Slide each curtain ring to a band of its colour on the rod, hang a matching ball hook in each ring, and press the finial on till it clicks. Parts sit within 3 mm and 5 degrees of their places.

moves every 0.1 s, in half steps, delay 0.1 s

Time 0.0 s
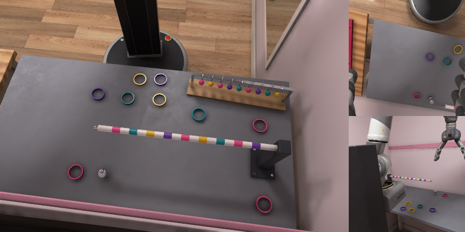C567 R376621403500600500600500504152t500408676i530590678m500590678r470590678e427523482

hold
B500500503
B500500510
B500500520
B500500530
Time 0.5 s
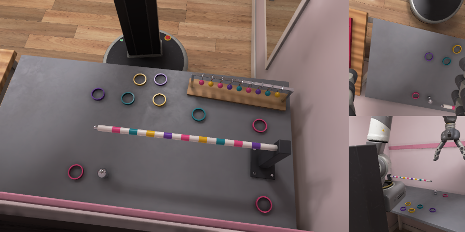C567 R378621402500600500600500506152t500408676i530590678m500590678r470590678e427523482

R503500500 B500500539
B500500547
R501500499 B500500555
B500500562
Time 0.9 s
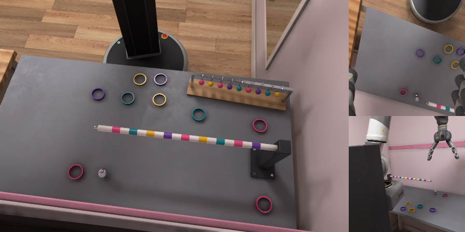C567 R396621392500600500598500521152t500408676i530590678m500590678r470590678e432523479

B500500568
R503500500 B500500572
B500500575
B500500577
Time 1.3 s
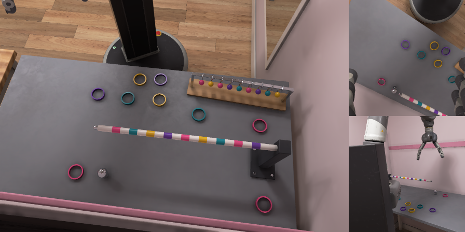C567 R423621384500600500591500542152t500408676i530590678m500590678r470590678e440523477

B500500579
B500500579
B500500577
B500500573
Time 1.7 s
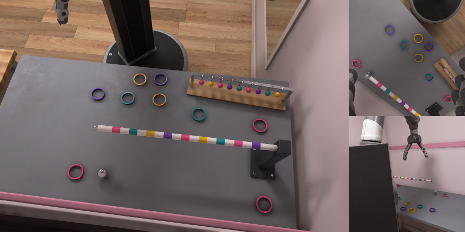C567 R451621382500600500580500560152t500408676i530590678m500590678r470590678e446523476

B500500569
B500500565
B500500559
B500500551
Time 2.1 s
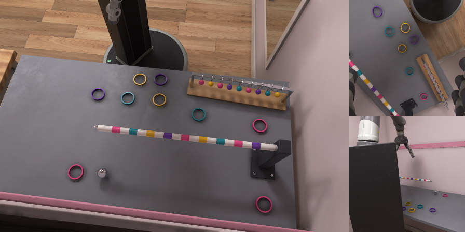C567 R478621386500600500565500576152t500408676i530590678m500590678r470590678e454523477

R497500500 B500500543
B500500535
B500500525
R499498499 B500500515
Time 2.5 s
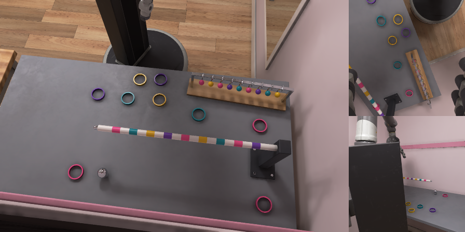C567 R494621391500600500555500583152t500408676i530590678m500590678r470590678e459523479

B501500506
R499500499 B507500501
B518500499
B530500499
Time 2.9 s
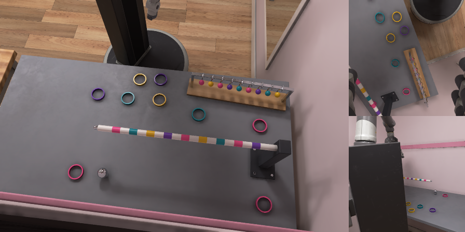C567 R497621391500600500554500584152t500408676i530590678m500590678r470590678e461523478

B541500499
B550500500
B557500500
B561500499
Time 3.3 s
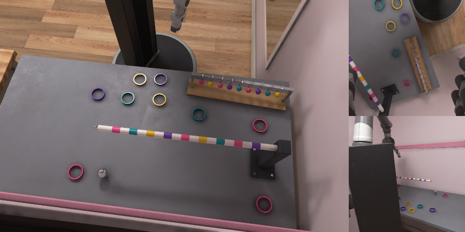C567 R516621378500600500554500584152t500408676i530590678m500590678r470590678e481523466

B562500499
R500500500 B560500500
B555500500
B548500499
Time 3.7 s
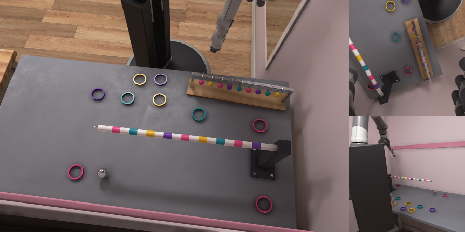C567 R537621365500600500554500584152t500408676i530590678m500590678r470590678e498523454

B538500499
B528500500
B515500500
B504500498
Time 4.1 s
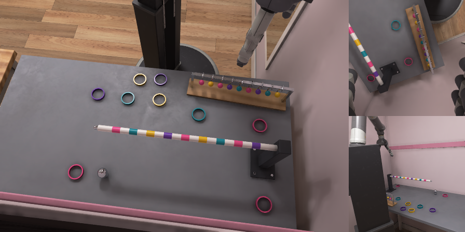C567 R550621356500600500554500584152t500408676i530590678m500590678r470590678e514523444

B500500491
B499500480
R500502497 B500500468
B500500458
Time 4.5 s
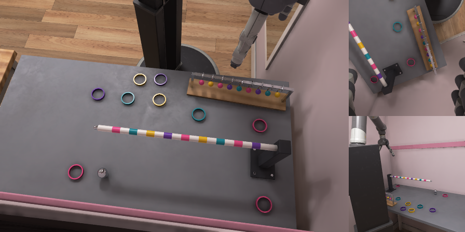C567 R544621355500600500558500582152t500408676i530590678m500590678r470590678e513523444

B500500449
R497498500 B500500441
B500500434
B500500430
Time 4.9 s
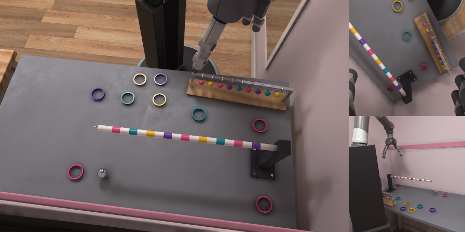C567 R523621349500600500570500571152t500408676i530590678m500590678r470590678e508523442

B500500426
R499500501 B500500423
B500500423
B500500425
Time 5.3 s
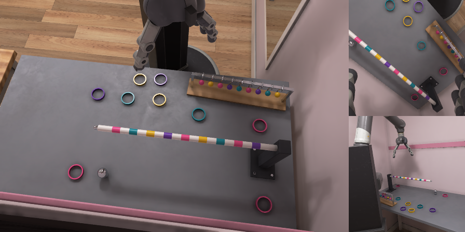C567 R489621348500600500586500550152t500408676i530590678m500590678r470590678e497523442

B500500428
B500500433
B500500439
B500500447
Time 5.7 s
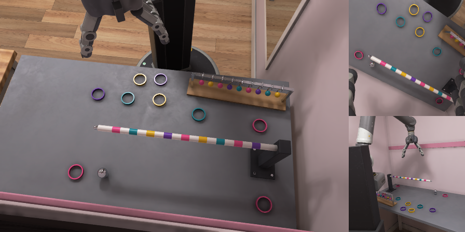C567 R465621352500600500594500533152t500408676i530590678m500590678r470590678e492523443

B500500455
B500500465
R503500500 B500500476
B500500487
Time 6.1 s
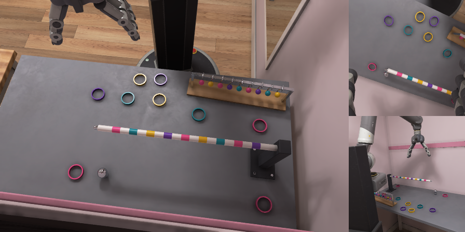C567 R449621358500600500598500521152t500408676i530590678m500590678r470590678e487523445

R504500498
hold
hold
hold
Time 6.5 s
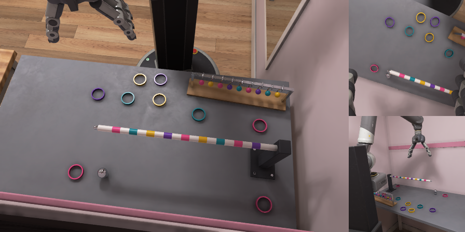C567 R448621359500600500598500520152t500408676i530590678m500590678r470590678e486523445

hold
R500508500e500508500
R500524500e500524500
R500540500e500538500
R500548500e499542499
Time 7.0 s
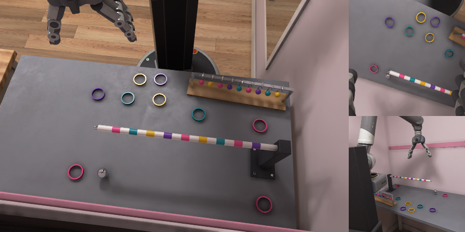C567 R448625359500600500598500520152t500408676i530590678m500590678r470590678e486528445

R500548500e499542499
R500544500e500542500
R500536500e501542501
R500522500e503534503
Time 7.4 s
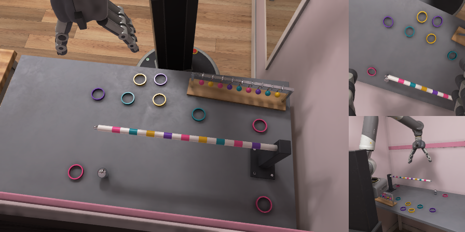C567 R448635359500600500598500520152t500408676i530590678m500590678r470590678e486535445

hold
hold
hold
hold
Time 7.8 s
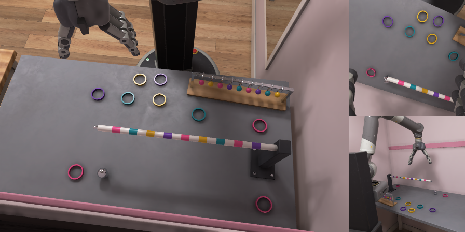C567 R448637358500600500598500520152t500408676i530590678m500590678r470590678e486539445

hold
Ri500501499r500501499
Ri500509496r500509496
Ri500517491r500517491
Ri500527485r500527485
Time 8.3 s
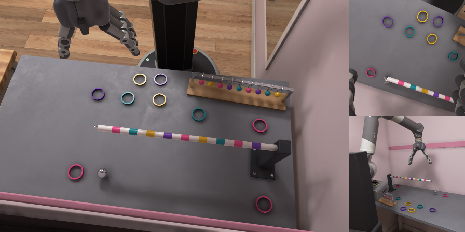C567 R448637358500600500598500520152t500408676i530592677m500590678r470592677e486539445

Ri500521487r500521487
Ri500516489r500516489
Ri500506495r500506495
Ri500508493r500508493
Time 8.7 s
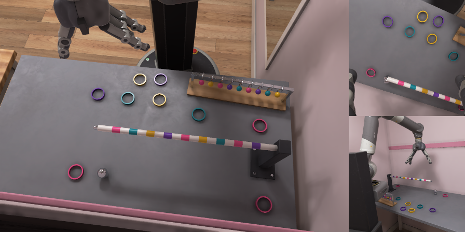C567 R448637359500600500598500520152t500407676i530618663m500590678r470618663e486539445

Ri500505496r500505496
R503506500501504499500t500507500m500494500
R513520498504512498500t500512500i500501499m500488500r500501499
R524538495507520495500t500511500m500489500
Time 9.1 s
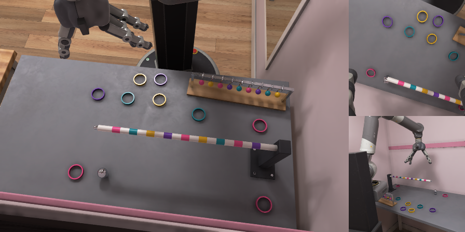C567 R449638359500600500598500518152t500409676i530624658m500589678r470624658e486539445

R534556493510530492500t500509499m500490499
R539566493514538491500t500507499m500490499
R544574494515542492500t500507500m500489500
R548578495514544494500t500507500m500488500
